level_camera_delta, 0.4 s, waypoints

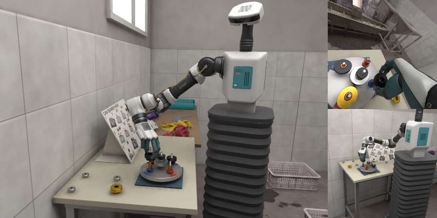R -49 404 1012, 0 100 0, 57 0 -82, 40, tips 14 20 124, 25 74 126, 7 76 125, -10 43 56, -22 42 51. Base. Camera 1379, 0 20 98, 100 -2 0

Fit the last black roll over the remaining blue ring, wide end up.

R500517499500500500485t501510499i500496500m500494499r500500500l500500500 B500500500
